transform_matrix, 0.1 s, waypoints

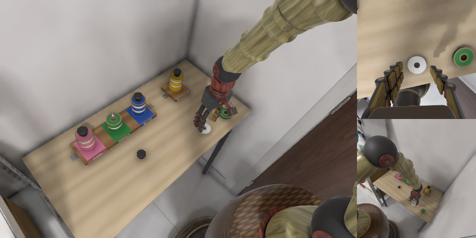R 498 -15 60, -1 0 -100, 19 -98 -1, 65. Base. Camera 113 351 793, 48 -30 -82, -37 -92 12
matrix: 0.982 0.187 -0.006 0.498 0.187 -0.982 0.004 -0.015 -0.005 -0.005 -1.000 0.060; gripper: 0.065
base: 0.000 0.000 0.000

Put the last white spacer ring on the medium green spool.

matrix: 0.984 0.178 -0.008 0.500 0.178 -0.984 0.003 -0.016 -0.007 -0.004 -1.000 0.042
